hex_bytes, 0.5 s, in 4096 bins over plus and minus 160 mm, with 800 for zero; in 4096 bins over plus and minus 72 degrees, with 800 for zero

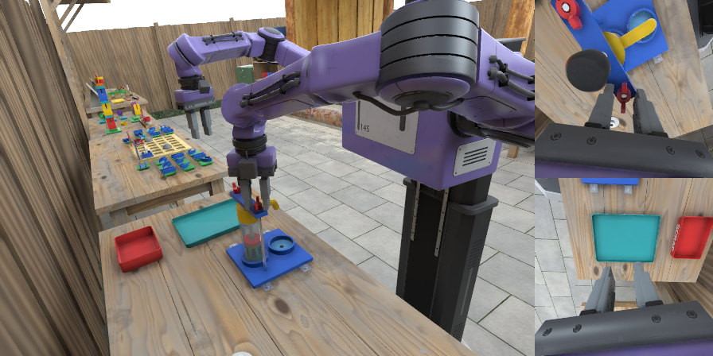R -208 217 838, 0 100 0, -74 0 -67, 30. L -53 321 589, 0 100 0, 98 0 -18, 30. Base. Camera 525, -4 41 91, 100 10 0

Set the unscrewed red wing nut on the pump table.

800800800800800800AF78078048038007FF7E5FFF800800800
